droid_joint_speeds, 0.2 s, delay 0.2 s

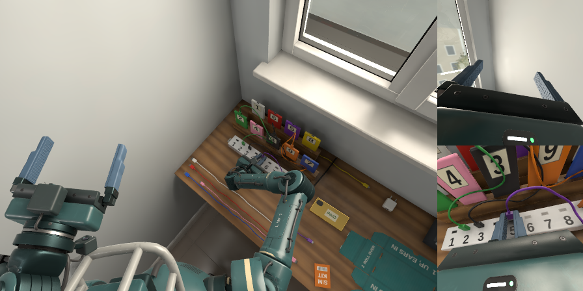R joints 77 34 -124 89 24 -85 -44, 540 -336 64, 56 -65 -51, -76 -65 0, 15. L joints 148 17 -63 98 -110 100 -122, 323 -1 802, 97 -20 -11, 22 95 21, 110. Torso joints 489. Base. Camera 120 -249 1142, 43 8 -90, -13 -98 -15

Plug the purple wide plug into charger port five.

[-0.04, 0.02, -0.01, -0.02, -0.04, 0.10, 0.02, 1.00, 0.00, 0.00, 0.00, 0.00, 0.00, 0.00, 0.00, 0.00, 0.000, 0.000, 0.000, 0.00]
